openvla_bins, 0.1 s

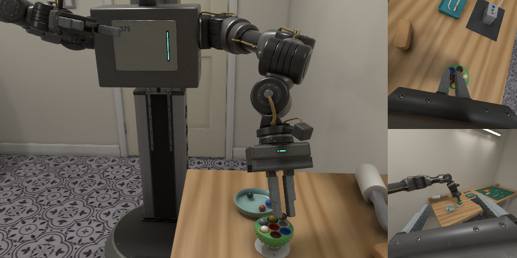R -234 -247 875, 82 28 -50, -54 9 -84, 110. L 163 148 646, 7 99 -15, -99 6 -10, 13. Camera 474, -2 -92 -39

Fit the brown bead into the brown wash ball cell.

128 128 128 128 128 128 255 124 133 123 128 119 125 1
